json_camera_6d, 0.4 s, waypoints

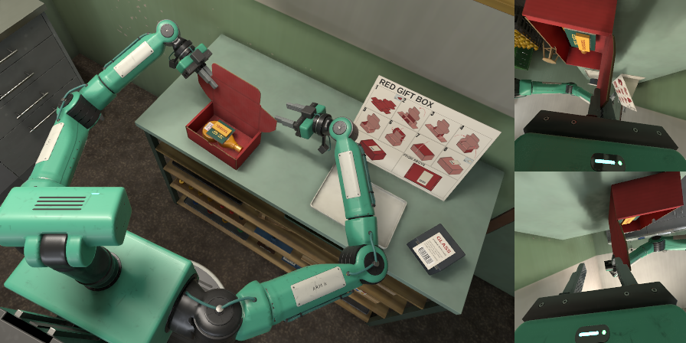R 87 -188 1114, -78 -35 52, -59 70 -41, 56. L -137 -287 1140, 67 70 24, 59 -70 41, 2. Base. Camera 1060, 5 -46 -88
{"right": {"position": [0.087, -0.188, 1.114], "rotation": [0.220, 0.628, 0.747, -0.586, 0.697, -0.413], "gripper": 0.056}, "left": {"position": [-0.137, -0.287, 1.140], "rotation": [-0.453, 0.131, 0.882, 0.585, -0.702, 0.406], "gripper": 0.002}, "base": [0.000, 0.000, 0.000]}

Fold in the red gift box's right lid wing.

{"right": {"position": [0.050, -0.169, 1.103], "rotation": [0.219, 0.634, 0.742, -0.594, 0.690, -0.414], "gripper": 0.056}, "left": {"position": [-0.137, -0.287, 1.140], "rotation": [-0.460, 0.141, 0.877, 0.581, -0.699, 0.417], "gripper": 0.000}, "base": [0.000, 0.000, -0.001]}
